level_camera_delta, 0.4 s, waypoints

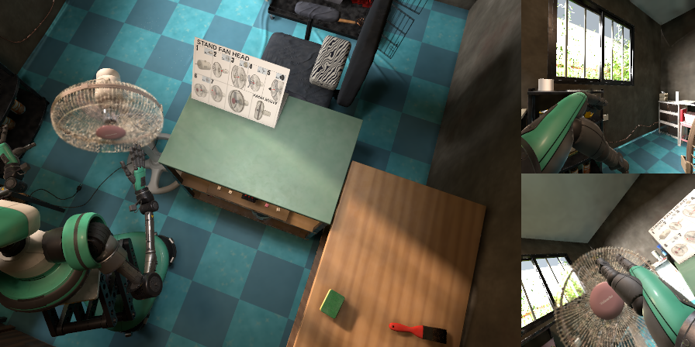R -596 1397 451, -83 -10 54, 51 -51 69, 47, tips 69 88 86, 34 145 95, 6 155 101, -23 147 94, -49 124 82. L -1013 1352 558, 8 48 87, 66 63 -41, 96, tips 15 12 123, 21 -106 124, 4 -106 125, -13 -107 122, -28 -104 102. Base. Camera 2259, 0 96 28, 100 0 0

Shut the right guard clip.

done
